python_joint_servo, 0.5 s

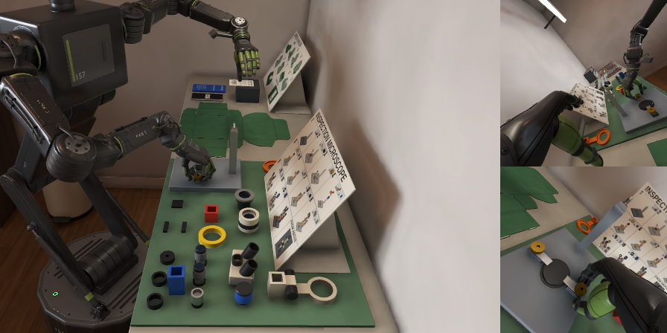R joints 61 15 -95 103 29 -63 59, 395 88 53, 0 -1 -100, 76 65 -1, 31, tips 16 24 125, 24 70 126, 6 70 126, -10 40 66, -21 39 60. L joints 74 107 -87 101 163 -55 -90, 358 430 275, 32 -38 -87, -55 67 -50, 96, tips 15 12 123, 21 -106 124, 4 -106 125, -13 -107 122, -28 -104 102. Torso joints 439. Base. Camera 998 -788 778, -37 76 -54, 88 47 6
right.servo_j([1.068, 0.265, -1.657, 1.805, 0.505, -1.106, 1.029])
right.gripper.move(0.031)
right.move_thumb(0.016, 0.024, 0.125)
right.move_index(0.024, 0.070, 0.126)
right.move_middle(0.006, 0.070, 0.126)
right.move_ring(-0.010, 0.040, 0.066)
right.move_little(-0.021, 0.039, 0.060)
left.servo_j([1.285, 1.875, -1.516, 1.760, 2.851, -0.953, -1.577])
left.gripper.move(0.096)
left.move_thumb(0.015, 0.012, 0.123)
left.move_index(0.021, -0.106, 0.124)
left.move_middle(0.004, -0.106, 0.125)
left.move_ring(-0.013, -0.107, 0.122)
left.move_little(-0.028, -0.104, 0.102)
torso.move(0.439)
base.move(0.000, 0.000, 0.000)

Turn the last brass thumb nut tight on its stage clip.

right.servo_j([1.317, 0.277, -1.859, 1.612, 1.367, -0.591, -0.105])
right.move_thumb(0.015, 0.024, 0.125)
right.move_middle(0.006, 0.069, 0.125)
right.move_ring(-0.010, 0.040, 0.065)
left.servo_j([1.285, 1.880, -1.514, 1.763, 2.851, -0.955, -1.574])
torso.move(0.438)
base.move(0.000, 0.000, 0.001)
